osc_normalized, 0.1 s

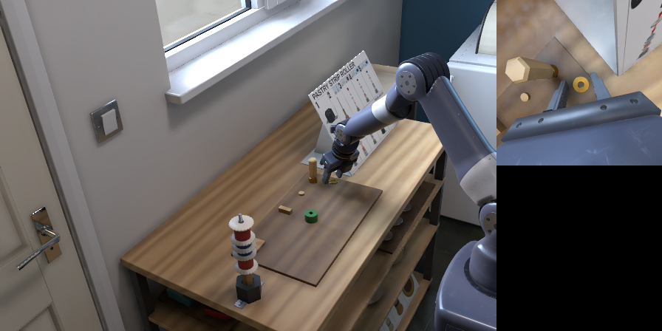R 616 -252 28, 35 -18 -92, -43 -90 1, 45. Base. Camera -26 1044 984, 51 -68 -53, -83 -55 -9

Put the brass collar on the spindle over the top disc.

[0.000, 0.000, 0.000, 0.000, 0.000, 0.000, 0.19, 0.000, 0.000, 0.000]
